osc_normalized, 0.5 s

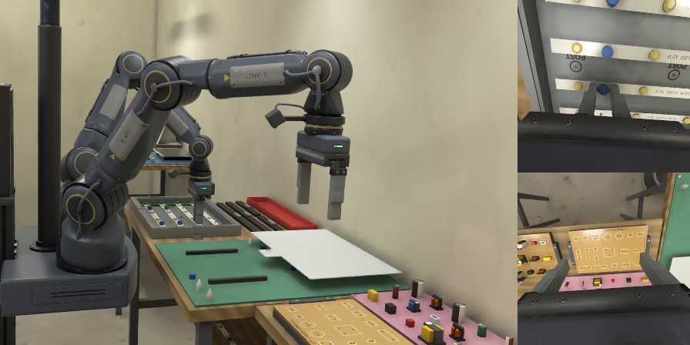R 387 -618 258, 0 0 -100, 0 100 0, 110. L 413 241 25, 0 0 -100, 1 100 0, 21. Base. Camera -70 -1522 465, 35 92 -15, 94 -35 6

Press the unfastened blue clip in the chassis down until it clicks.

[0.000, 0.000, 0.000, 0.000, 0.000, 0.000, -1.00, 0.001, -0.005, 0.085, 0.000, 0.000, 0.000, 0.62, 0.000, 0.000, 0.000]
